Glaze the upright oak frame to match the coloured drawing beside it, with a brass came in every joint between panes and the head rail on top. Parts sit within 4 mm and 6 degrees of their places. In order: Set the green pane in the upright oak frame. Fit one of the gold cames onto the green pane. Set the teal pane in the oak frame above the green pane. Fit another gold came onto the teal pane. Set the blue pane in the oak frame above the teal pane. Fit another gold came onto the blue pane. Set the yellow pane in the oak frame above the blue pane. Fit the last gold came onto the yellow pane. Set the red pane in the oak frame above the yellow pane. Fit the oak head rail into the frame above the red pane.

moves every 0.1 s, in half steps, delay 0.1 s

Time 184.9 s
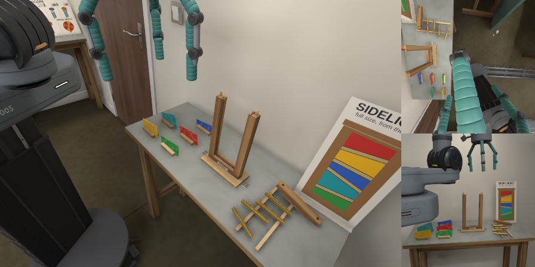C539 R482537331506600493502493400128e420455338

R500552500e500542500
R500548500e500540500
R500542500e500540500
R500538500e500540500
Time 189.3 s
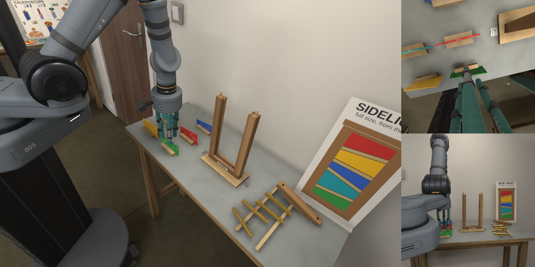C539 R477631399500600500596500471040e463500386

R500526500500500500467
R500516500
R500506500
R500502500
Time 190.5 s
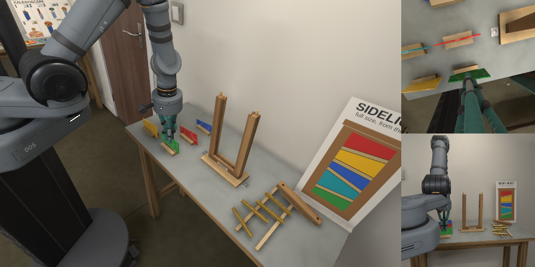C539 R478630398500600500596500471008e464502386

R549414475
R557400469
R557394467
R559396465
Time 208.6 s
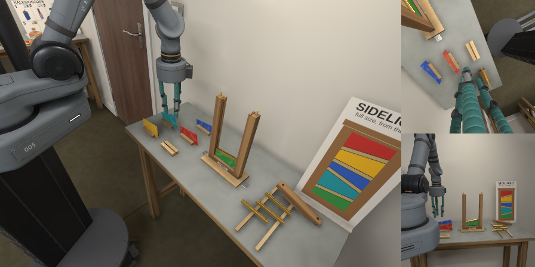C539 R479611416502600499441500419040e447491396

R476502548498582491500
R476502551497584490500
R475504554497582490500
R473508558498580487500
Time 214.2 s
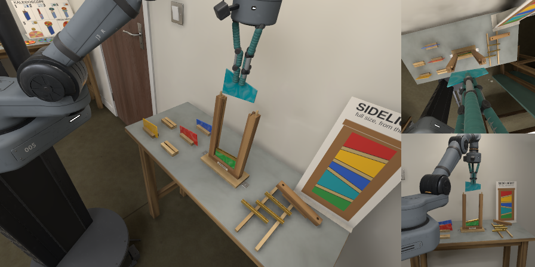C539 R531557377499600500595501470008e476503365

hold
hold
R501512504499498498500
R499526508498498497500
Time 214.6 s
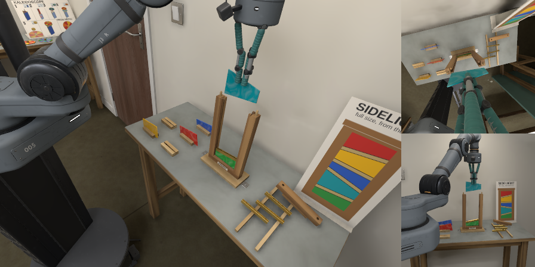C539 R532558377500600500595500470008e479506366

R499528508
R498526504
R500526500
R502528499
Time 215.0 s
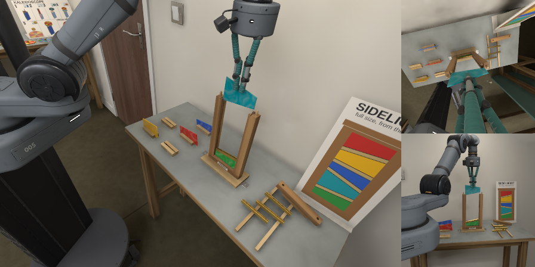C539 R531564378501600498596499471008e475502366

R500530500
R498536501
R500550500
R502564499
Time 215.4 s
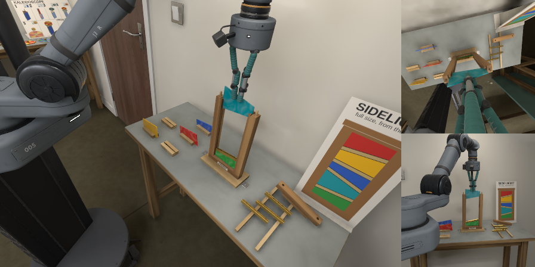C539 R531572378501600498596499471008e474501365

R502572499
R500572500
R500572500
R500570500502500496500e505504504
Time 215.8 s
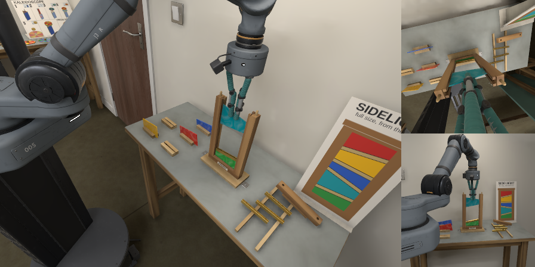C539 R531588378500600498596499471008e475502365

R500562497508500491500e495492494
R499552498515500484500
R499546498522500476500
R500546500525498473500
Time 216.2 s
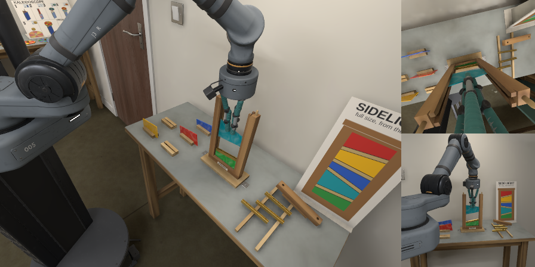C539 R531602378509599507595493470008e474501363

R502540499523498475500
R502536499520498477500
R502534499516500481500
R502532496510500487500
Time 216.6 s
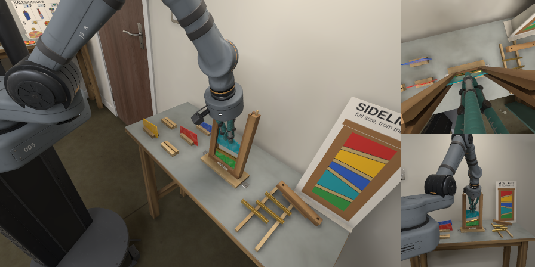C539 R530610378526594523593481469011e471498355

R502530496507498492500
R500526497
R500518497
R500510500
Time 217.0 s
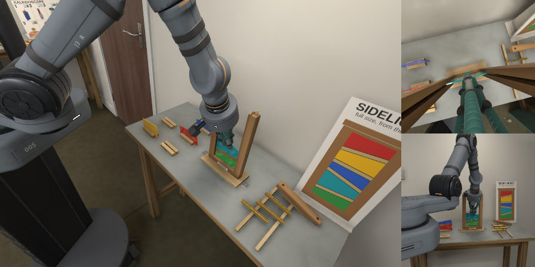C539 R530616377530592526592479468011e473501350

hold
hold
R502506499500498500514
R502504499
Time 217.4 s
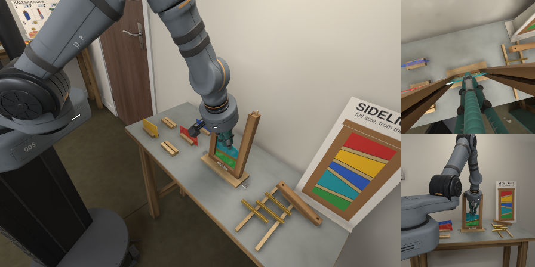C539 R530616377530592526592479468012e473501350

hold
hold
R501498502
R501498502
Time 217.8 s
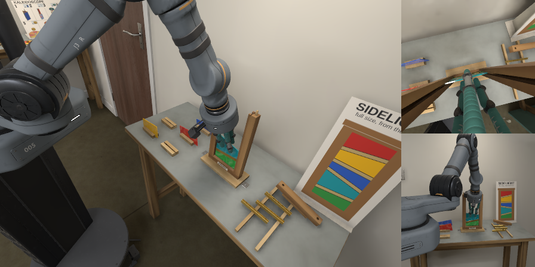C539 R530617377530592526592479468026e473502349

R499492498
R494484495
R492480493
R494484495
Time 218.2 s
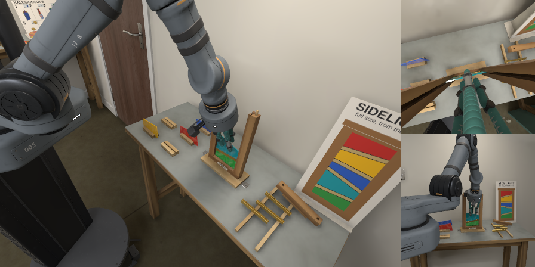C539 R529614376530592526592478468026e472500349

R496492498
hold
hold
hold
R492500479
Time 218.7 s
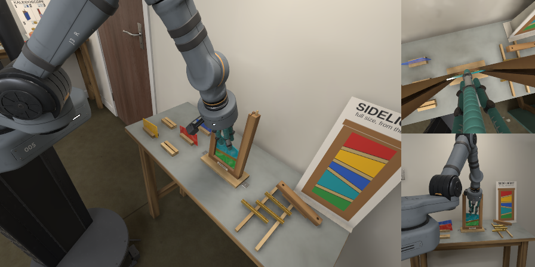C539 R529613376530592526592479468026e470499348

R485500451497502500500
R486502415488504497500
R496506395479504498504
R521514402477504503500
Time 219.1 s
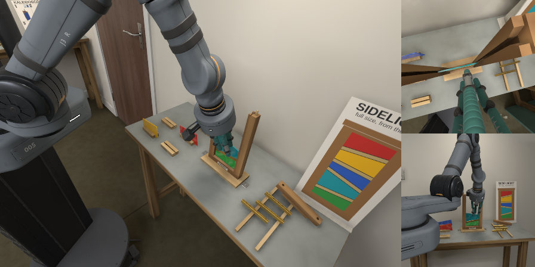C539 R527613365532592522592476468026e468497343

R543522417478504507500e538520504
R560532430478504511500
R573540437482504516500
R569544448485504516500
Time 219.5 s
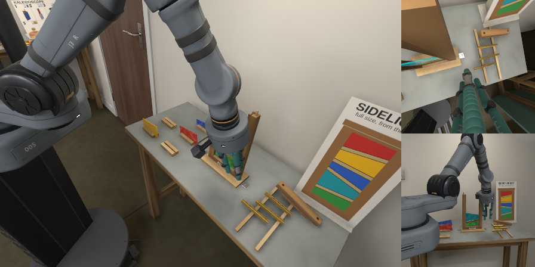C539 R535617347528596507592476470030e475501342

R548540461489504508500
R527528477494502502500
hold
R503502498
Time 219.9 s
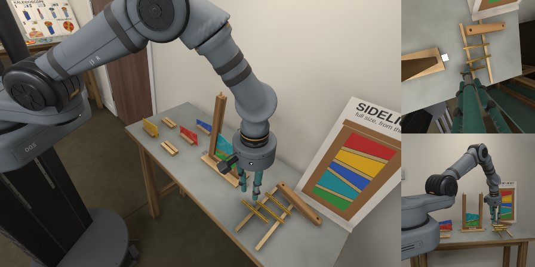C539 R545625338519598500594482470030e486514341

hold
hold
R500516497
R499534496
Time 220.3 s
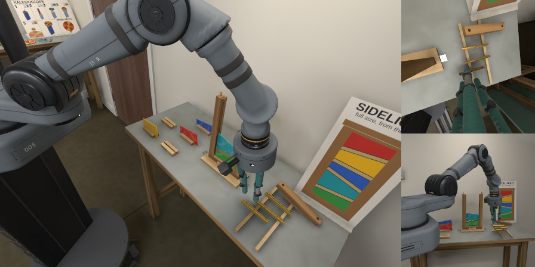C539 R546625338520598500593481470030e486515341

R498546494498500501500
R498550491497498500500
R500544493
R502534496
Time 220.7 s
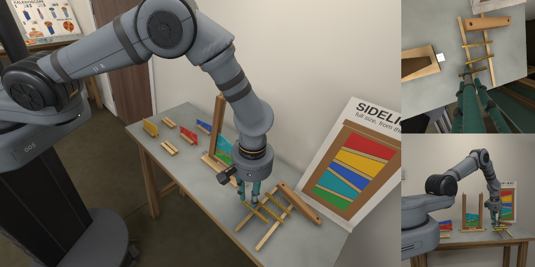C539 R546634336519598499594481471030e489520341

R504528499
R504526499500500500480
R503518500
hold
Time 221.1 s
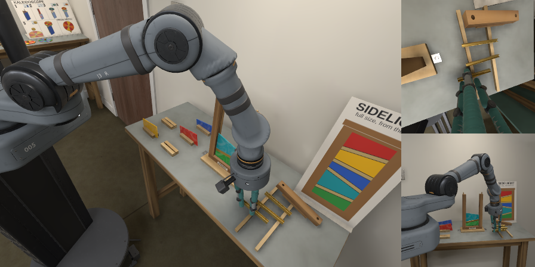C539 R546641336519598499594481471030e492526340

hold
hold
hold
hold
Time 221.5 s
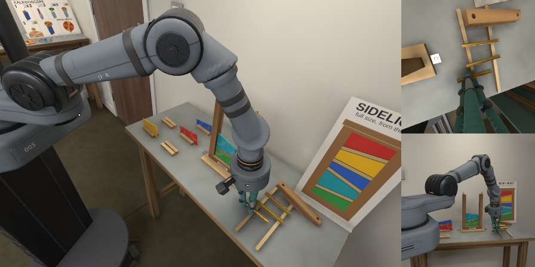C539 R546642336519598499594481471015e492526340

R500500500500500500495
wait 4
R498484501
R495462506
R481442522502498496500
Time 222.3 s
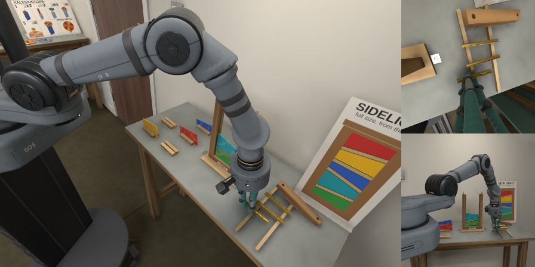C539 R546641336520598499594481471014e491525340

R469434539504494492500
R461436547508490487500
R456442551511488484500
R453446551512486486500
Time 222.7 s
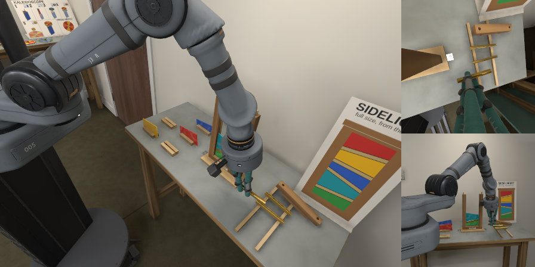C539 R540627344527596502593475474014e483511343

R445450554516484491500
R438454564520482497500e433468468
R437458575526482501500e437478470
R441464585527482499500e445488477
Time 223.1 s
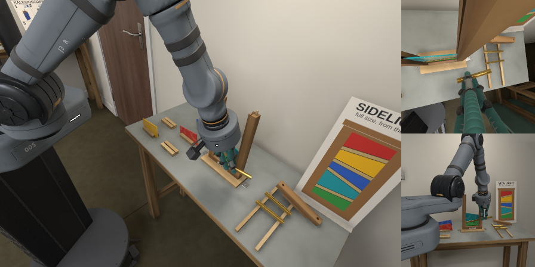C539 R528616356534593515593469482014e469500339

R456474578521486502500e461494492
R479484561511492502500e482498509
R495494536506496501500e498500511
R500500517e502500506
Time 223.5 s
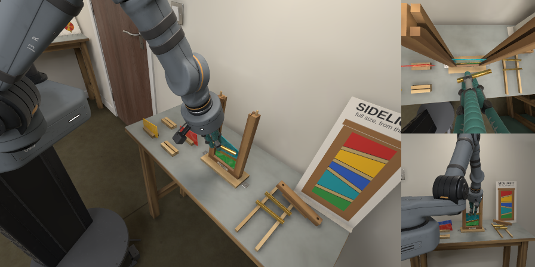C539 R519610371531590530595471486014e461498338

Re500502500
hold
hold
R506500505
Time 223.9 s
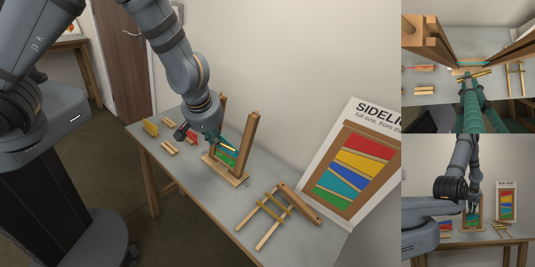C539 R519610373531590531595472486014e461498339

R517500512498500501500
R523502517
R524502519498500501500
R522500516500502503500
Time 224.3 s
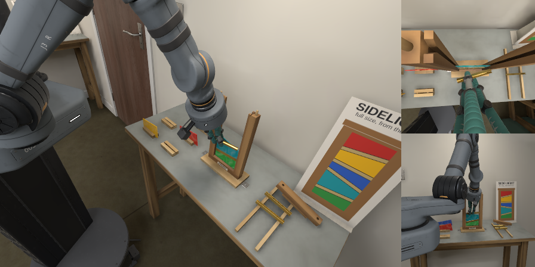C539 R522610375531590531595472487014e464498342

R521500514500504503500
R515500514502514506500
R509500508504524509500
R502500506504528512500
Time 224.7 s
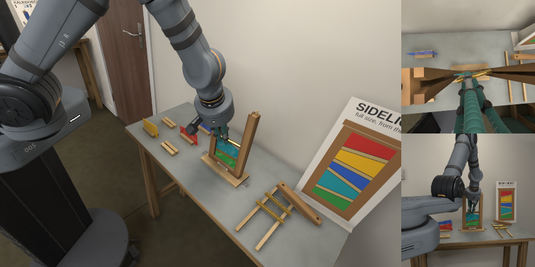C539 R526611379529591530595476482014e468499346

R500500503504528512500
R498506501504522509500
R500508500
R501508502
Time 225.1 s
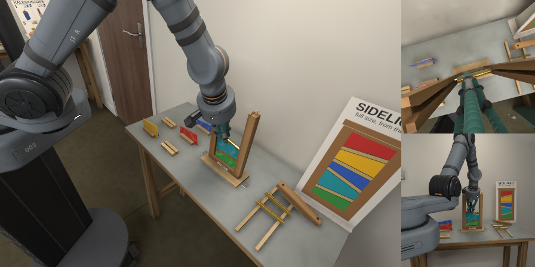C539 R526611380527592528592484463014e469498350

R504504505
R506502505
R506502505
R505502504
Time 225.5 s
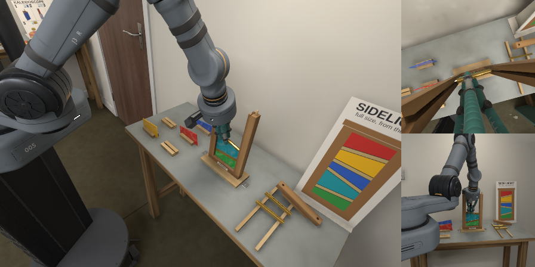C539 R527612381527592528592484463014e470499351

R504504505
R502504503
hold
hold
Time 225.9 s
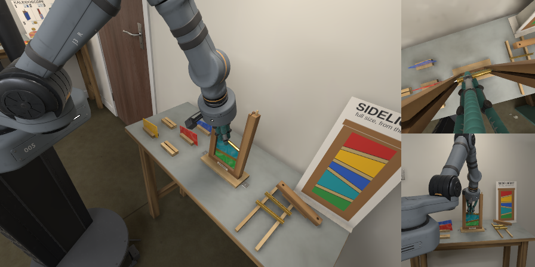C539 R527613381527592528592485463014e471500351

hold
R501500502500500500515
hold
hold
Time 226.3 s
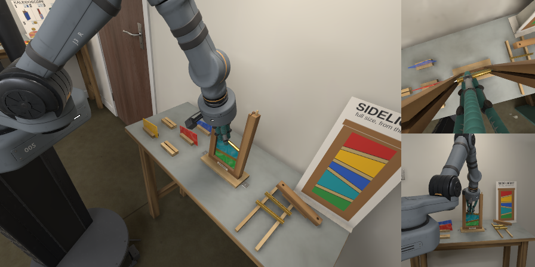C539 R527613381527592528592485463018e471500351

R500500500
hold
hold
hold
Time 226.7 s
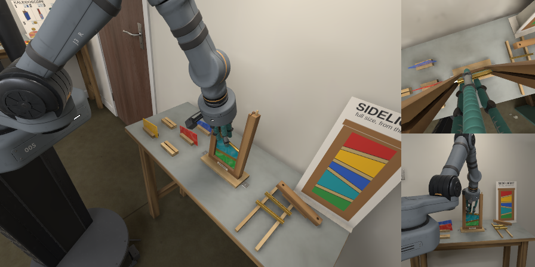C539 R527613381527592528592485463029e471500351

R499492498
R498486497
R500488500
R504496505
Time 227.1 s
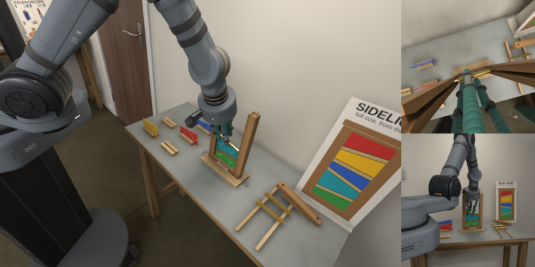C539 R527611380527592528592485463029e470498351

hold
R502498499
R495490494
R490486490
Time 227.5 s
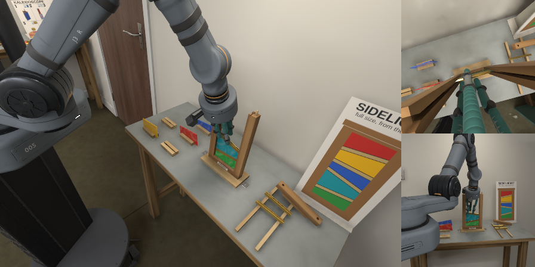C539 R527610381527592528592485463029e470498351

R491490492
R496498498
hold
hold
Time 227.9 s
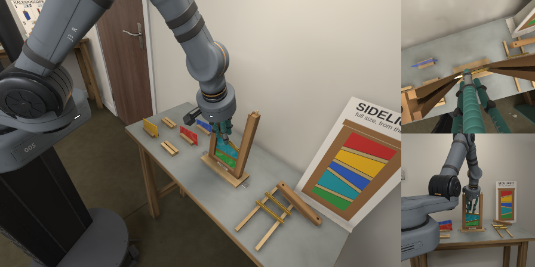C539 R526609379527592528592485463029e468497350

R483494488
R463488478497500502500
R436482475488500511500
R414480490478498521503
